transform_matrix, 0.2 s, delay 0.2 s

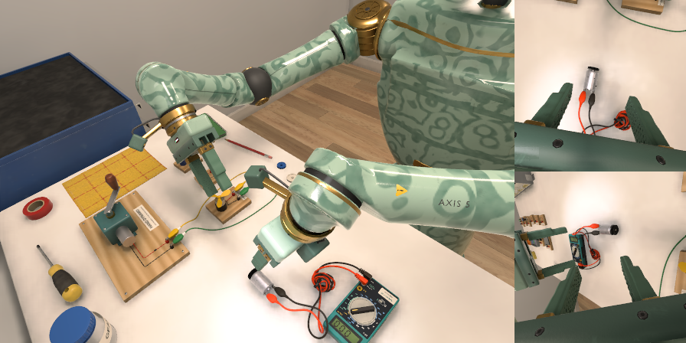R 663 -192 173, 7 70 -71, 13 -71 -69, 52. L 661 -40 133, 7 -38 -92, -100 3 -9, 70. Camera 841 163 572, -44 -57 -69, -74 67 -8
right matrix: 0.989 0.135 0.067 0.663 0.049 -0.710 0.703 -0.192 0.142 -0.691 -0.708 0.173; gripper: 0.052
left matrix: -0.062 -0.996 0.070 0.661 -0.926 0.031 -0.377 -0.040 0.373 -0.089 -0.923 0.133; gripper: 0.070

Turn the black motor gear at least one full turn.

done
